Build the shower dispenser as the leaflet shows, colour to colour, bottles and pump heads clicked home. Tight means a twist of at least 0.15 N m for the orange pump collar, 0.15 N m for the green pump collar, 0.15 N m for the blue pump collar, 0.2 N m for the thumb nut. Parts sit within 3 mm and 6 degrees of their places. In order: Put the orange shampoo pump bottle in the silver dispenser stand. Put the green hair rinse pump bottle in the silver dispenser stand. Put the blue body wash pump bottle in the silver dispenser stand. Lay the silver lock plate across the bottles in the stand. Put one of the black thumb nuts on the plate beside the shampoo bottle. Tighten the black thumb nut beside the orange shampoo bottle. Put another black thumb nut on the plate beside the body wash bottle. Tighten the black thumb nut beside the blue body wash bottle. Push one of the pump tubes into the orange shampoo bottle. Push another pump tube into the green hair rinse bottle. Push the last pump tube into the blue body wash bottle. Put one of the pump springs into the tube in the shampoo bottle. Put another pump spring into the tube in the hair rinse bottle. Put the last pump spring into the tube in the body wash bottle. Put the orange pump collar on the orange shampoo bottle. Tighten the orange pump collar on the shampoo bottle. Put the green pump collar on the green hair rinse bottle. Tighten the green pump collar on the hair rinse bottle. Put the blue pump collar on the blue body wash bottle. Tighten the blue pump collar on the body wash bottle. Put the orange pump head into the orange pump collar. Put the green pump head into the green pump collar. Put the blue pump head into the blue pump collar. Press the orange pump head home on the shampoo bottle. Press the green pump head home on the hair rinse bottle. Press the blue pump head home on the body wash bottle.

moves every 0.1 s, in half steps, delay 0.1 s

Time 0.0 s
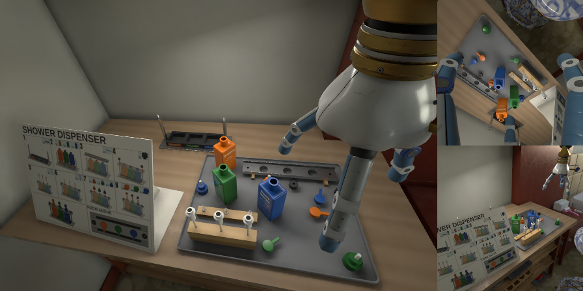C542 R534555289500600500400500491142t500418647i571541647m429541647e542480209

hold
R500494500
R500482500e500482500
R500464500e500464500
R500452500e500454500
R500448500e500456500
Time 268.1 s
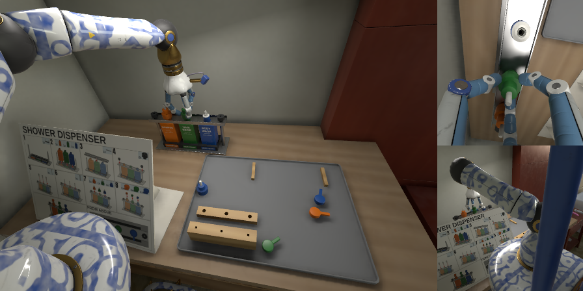C542 R462595400501600505448504415031t500477646i520511647m480512646e407517338

R500496500500494500500t500498500i501501500m498500500
R500494500496466500500t500498500i501501500m498501500e508504505
R501494502491434499500t500495500i505502500m496502500
R501496502491406499500i505502499
R500498500496390500500t500496500m497502500
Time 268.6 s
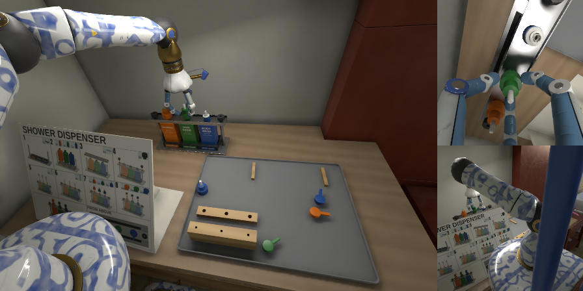C542 R462594400501600501478501403039t500472646i524514647m476513646e409517339

R501498497498384501500i501501500e513484495
R499500498500382500500
R500500500500380500500
R502498499500382500500
R502498499500382500500e515484494
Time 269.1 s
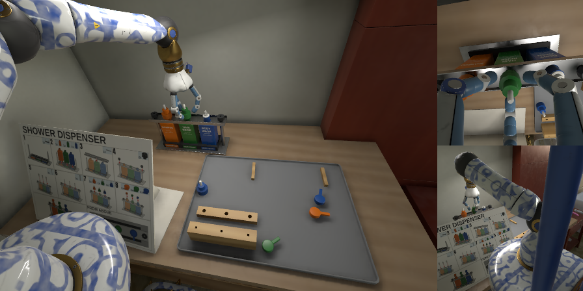C542 R462594400500600501574500433045t500470646i526515647m474515647e413512338

R500500500498382501500
R500500500497382499500
R502500499500382500500
R502500499500382500500
R500500500500380500500e517486494
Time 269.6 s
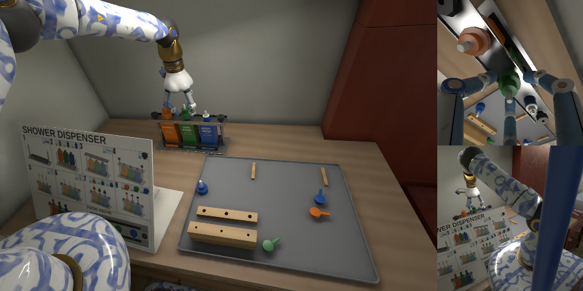C542 R462594400500600500597500523045t500470646i526515647m474515647e417508336

R500498500500380500500
R500500500498382501500
R502500499497382499500
R500500500500382500500
R498498501500382500500e519488493
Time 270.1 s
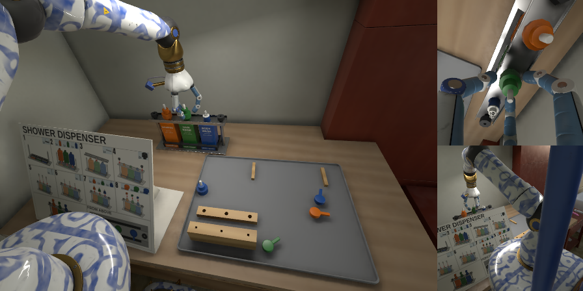C542 R462594400500600500515500599045t500470646i526515647m474515647e423504334

R500498500500382500500
R500500500497382499500
R500500500497382499500
R500500500500382500500
R500500500500382500500
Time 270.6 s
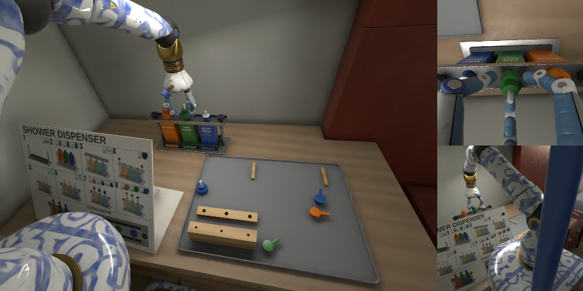C542 R462594400500600500427500568045t500470646i526515647m474515647e429501332

R499498498500382500500e521494492
R499500498500382500500
R499500498498380501500
R502498499500384500500
R500500500500396500500
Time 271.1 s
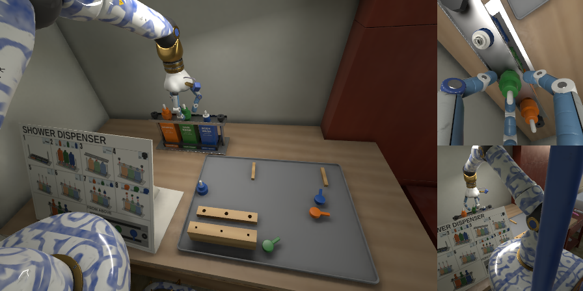C542 R462594400500600500409500458045t500470646i526515647m474515647e436500330

R500500500500414500500
R500500500500450500500
R500500500500482500500
hold
hold
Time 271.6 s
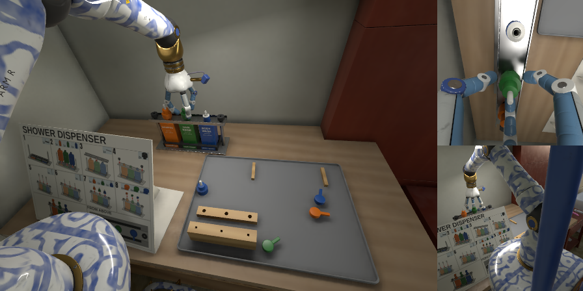C542 R462594400500600500442500419045t500470646i526515647m474515647e440499328

R500504500t500502500i497498500m502499500
R500510500t500504500i496497500m504498500
Rt500504500i496497500
Rt500504500i495497500m504497500
Rt500504500i495498500m504497500
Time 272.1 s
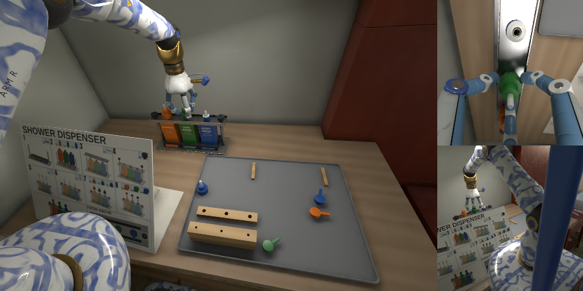C542 R462596400500600500441500419037t500473646i522513647m477513647e441500329

R500500500500506500500t500504500i495498500m504497500
R500500500500534500500t500499500i498499499m501499499e487500505
R500500500500566500500t500506498i490495496m509495496
R500500500500592500500t500512495i482490491m518490491
R500500500500608500500t500517492i477488487m523487488
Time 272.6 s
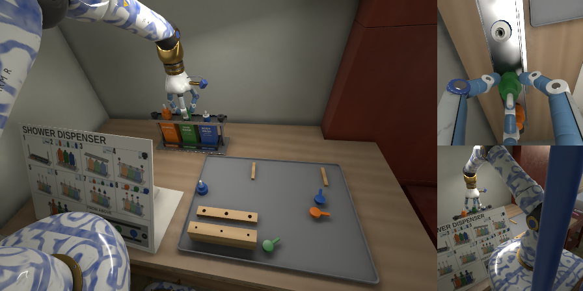C542 R462596400500600500418500442032t500476646i520511647m479512647e438500329

R501500502502616499500m522487488
R501498502502618499500e469506509
R502498499500618500500
R503498501500618500500m521487488
R503498501500618500500
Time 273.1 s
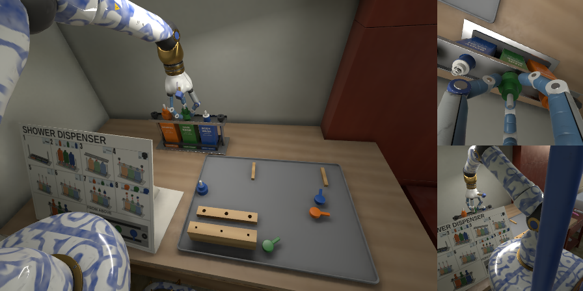C542 R462596400500600500409500542030t500477646i520511647m480512646e432501331

R502498499502618499500
R503498501502618499500e469510509
R502498499500618500500
R503498501500618500500
R502498499500618500500
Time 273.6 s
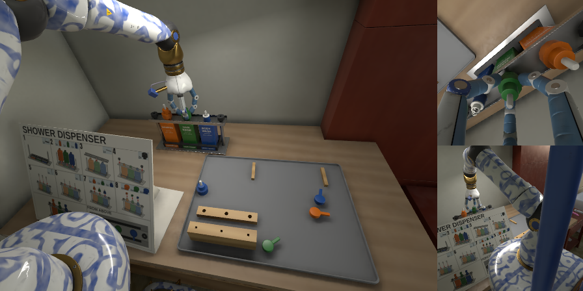C542 R462596400500600500493500600030t500477646i520511647m480511646e425504334

R502498499502616499500
R502498499502616499500
R502498499500618500500e474520510
R502498499500618500500
R502498499500618500500
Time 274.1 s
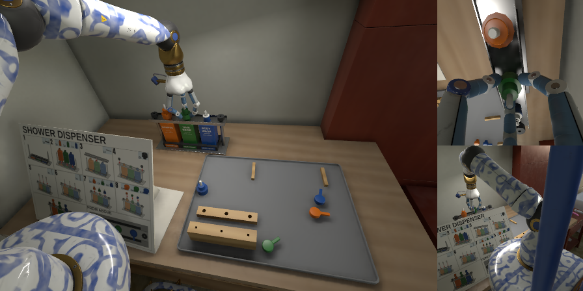C542 R462596400500600500578500563030t500477646i520510646m480511646e419507336

R500498500502618499500
R500496500502618499500
R499496498502618499500e477518506
R500498500500618500500
R500496500500618500500
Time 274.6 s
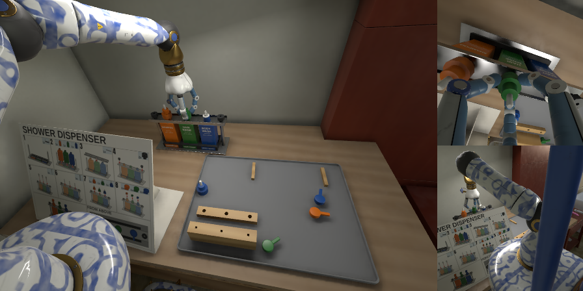C542 R462597400500600500588500452030t500477646i519511646m480511646e414512338

R500496500502618499500
R500498500502616499500
R500496500502618499500e483520506
R500496500500616500500
R498496501500604500500
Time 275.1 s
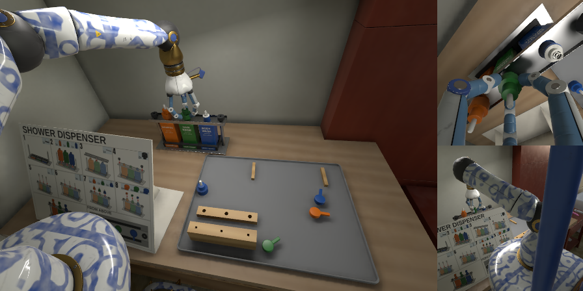C542 R462597400500600500501500400030t500477646i519511646m480511646e410517339

R500496500502584499500
R500496500502550499500
R501496502500520500500
hold
hold
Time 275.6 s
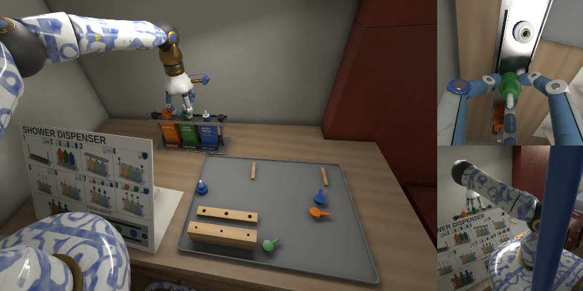C542 R462597400500600500451500413030t500477646i519511646m480511646e409519340

R498498501t500512496i483491492m516491492
Rt500504499i494497498m506497498
R500496500t500499500i501500500m499500500
R500494500500492500500i501500500m499500500
R500490500500466500500t500498499i501501499m499501499e499496498
R500488500500434500500t500498499i501501499m498501499
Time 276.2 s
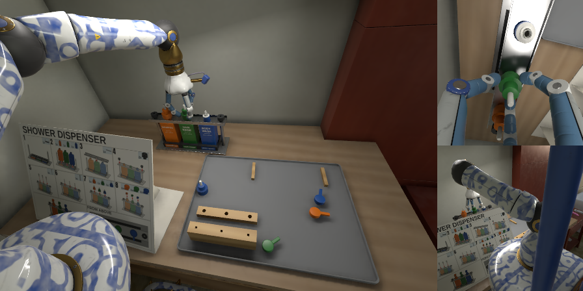C542 R462596400500600500455500410034t500476646i522512647m478512647e409519340

R500494500500406500500t500495500i504502499m496503500
R502498499500390500500t500496501i505503500
R501500497498384501500t500497501i504502500m497502500e513484495
R499500498497382499500m498501500
R500500500499382498500
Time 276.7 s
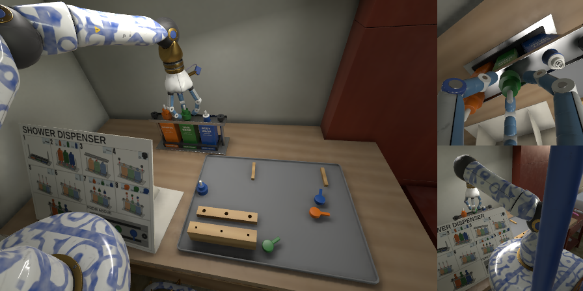C542 R462595400500600500543500410044t500471646i527515647m474515646e411515339

R502498499500382500500t500499500
R502498499500384500500e515484494
R500498500500384500500
R500500500498382501500
R500500500498382501500
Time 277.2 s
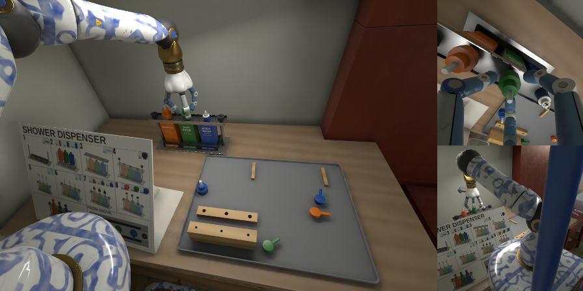C542 R462595400500600501600500494045t500470646i527515646m474515646e415510337

R500500500500382500500
R500498500500382500500e515486494
R502498499500384500500
R500500500497384499500
R500500500499382498500
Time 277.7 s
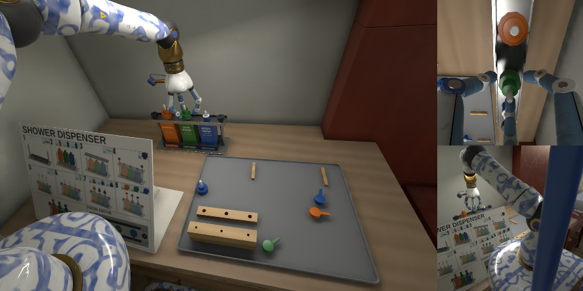C542 R462595400500600501553499585045t500470646i527515646m474515646e420506335

R500500500500382500500
R500500500498384501500
R500500500498382501500e521494494
R500498500500382500500
R500498500500384500500
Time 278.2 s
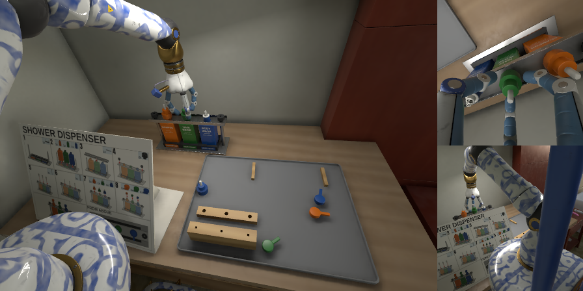C542 R462595400500600500451500587045t500470646i527515646m474515646e427503333

R502500499499384498500
R500500500500382500500i499500500
R499500498498382501500
R499500498498384501500e519496495
R500500500500384500500
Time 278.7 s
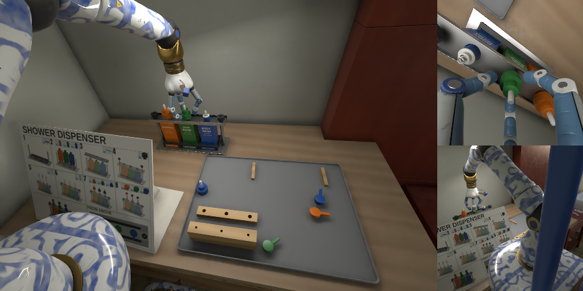C542 R462595400500600500400500500045t500470646i526515646m474515646e434501331

R500500500500384500500
R500498500500396500500
R500498500500416500500
R498498501500450500500
R500500500
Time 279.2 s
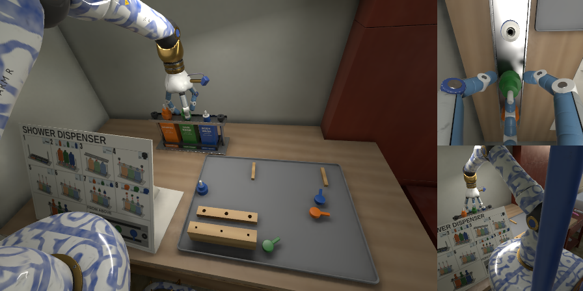C542 R462595400500600500438500422045t500470646i526515646m474515646e439500329

hold
hold
R500506500t500502500i498499500m502499500
R500510500t500504500i496498500m504498500
Ri496498500
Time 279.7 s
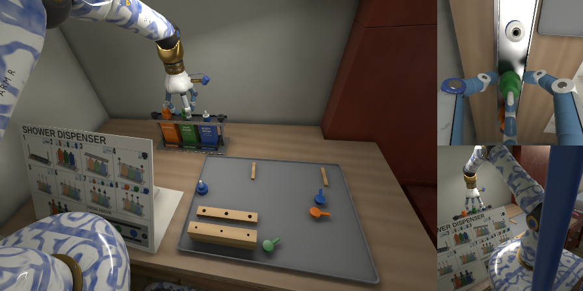C542 R462596400500600500440500420043t500471646i525515646m474515646e440500329

Rt500504500i496498500m504498500
R499500498t500504500i496497500m504498500
R500500500500504500500t500504500i496497500m504498500
R500500500500532500500t500504500i501500500m499500500
R500500500502566499500t500505498i492496497m507495497
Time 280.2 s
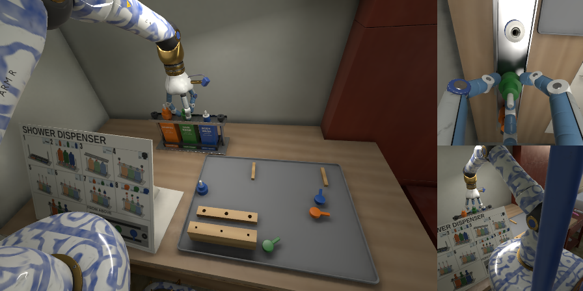C542 R462596400500600500438500422033t500476647i521512647m478513647e440500329

R500500500502594499500t500511495i483492492m516490492e473502508
R500500500500610500500t500515492i476488487m522487488
R500500500500616500500t500515493i478488488
R502498499500616500500
R502498499500618500500i478489488
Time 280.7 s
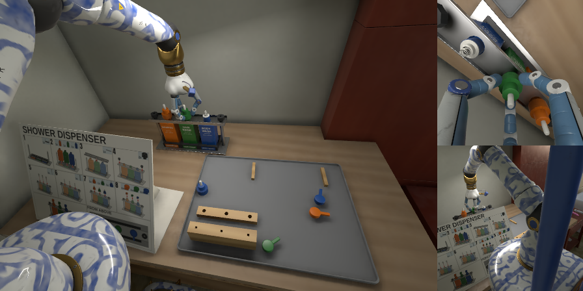C542 R462597400500600500400500501030t500478645i521511646m480512646e434501331

R500498500500618500500
R500496500502618499500e469506507
R500496500502618499500
R500496500500618500500
R500494500500616500500
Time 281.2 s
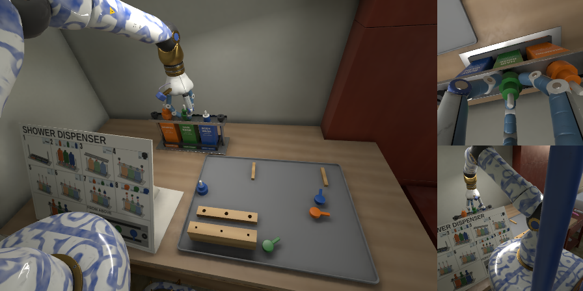C542 R462597400500600500453500588030t500478646i521511646m481511646e427503333

R501494502502616499500
R502494499502618499500i477490488m519489490e473512508
R502494499502618499500
R501494502502618499500
R502494499502618499500
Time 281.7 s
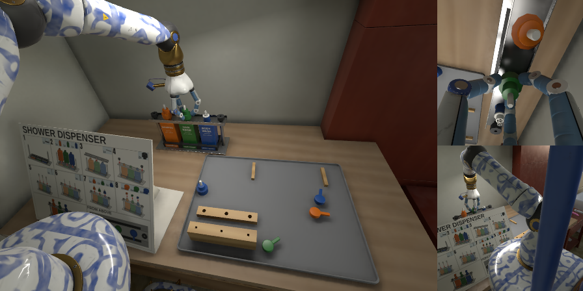C542 R462597400500600500545500589030t500478646i521511646m481511646e421506335

R502496499502618499500
R502498499502618499500e477518508
R502498499500616500500
R503498501500616500500
R502498499502616499500
